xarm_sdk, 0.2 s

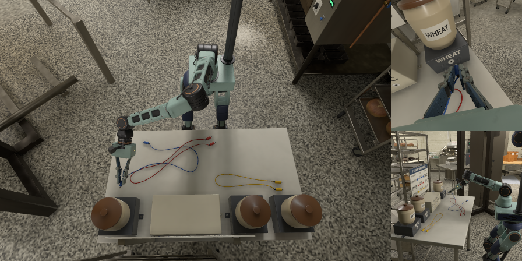R 639 -429 89, 80 -16 -58, -19 -98 0, 13. Base. Camera 883 -57 1092, -45 -1 -89, 1 100 -2
arm.set_servo_cartesian([639.2, -429.3, 88.9, 179.7, -54.5, -10.7])
arm.set_gripper_position(79)
base.move(0.0, 0.0, 0.0)

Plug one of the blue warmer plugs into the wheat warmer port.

arm.set_servo_cartesian([650.3, -429.9, 66.4, 179.8, -55.6, -3.0])
arm.set_gripper_position(0)
base.move(-0.2, 0.3, 0.0)
